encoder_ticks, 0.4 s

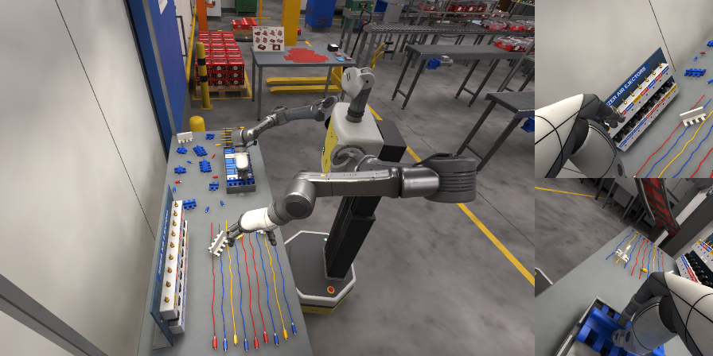R joints 45 44 -52 113 86 -68 -39, 520 -68 78, -1 3 -100, -23 97 3, 0, tips 17 38 134, 18 61 136, 7 48 68, -11 47 61. L joints 49 140 -54 132 114 -36 15, 405 540 403, 0 0 -100, -100 0 0, 104, tips 9 10 133, 25 -112 135, 6 -113 135, -11 -113 131. Torso joints 817. Base. Camera 364 990 1066, 2 -74 -68, -100 -8 5
2560,2545,1454,3333,3031,1280,1608,0,17,38,134,18,61,136,7,48,68,-11,47,61,2601,3641,1433,3550,3341,1641,2221,104,9,10,133,25,-112,135,6,-113,135,-11,-113,131,817,0,0,2048

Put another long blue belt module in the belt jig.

2573,2551,1462,3346,3041,1270,1624,11,15,29,134,17,71,135,7,47,73,-11,45,66,2601,3641,1433,3550,3341,1641,2220,104,9,10,133,25,-112,135,6,-113,135,-11,-113,131,817,0,0,2048
